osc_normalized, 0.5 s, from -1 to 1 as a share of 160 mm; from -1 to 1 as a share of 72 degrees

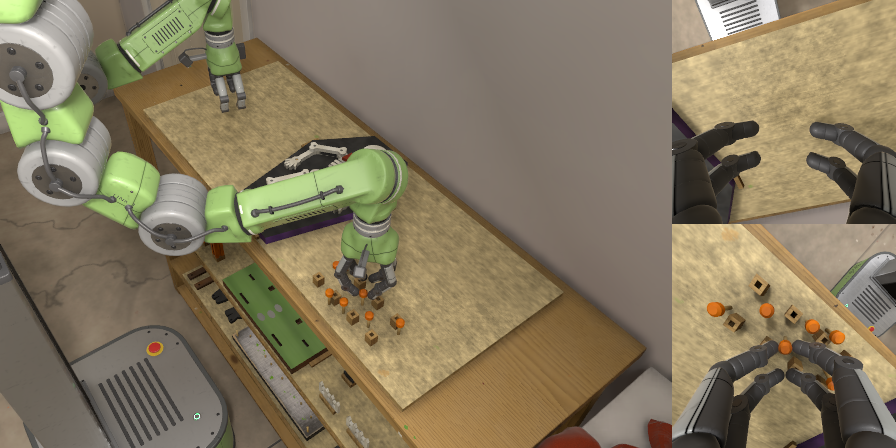R 429 -426 58, 0 0 -100, -65 76 0, 14, tips 18 -13 147, 18 17 147, -18 9 147, -18 -8 147. L 479 138 102, 0 0 -100, 29 96 1, 50, tips 19 33 132, 18 -33 132, -18 -33 132, -18 33 132. Base. Camera -20 -911 893, 42 55 -72, 80 -60 2

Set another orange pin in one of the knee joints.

[0.028, 0.205, 0.259, -0.001, -0.001, -0.055, 1.00, 0.000, 0.090, -0.044, 0.000, -0.128, -0.057, 0.000, -0.116, -0.067, 0.000, 0.115, -0.067, 0.000, 0.000, 0.000, 0.000, 0.000, 0.000, 0.21, 0.000, 0.000, 0.000, 0.000, 0.000, 0.000, 0.000, 0.000, 0.000, 0.000, 0.000, 0.000, 0.000, 0.000, 0.000]
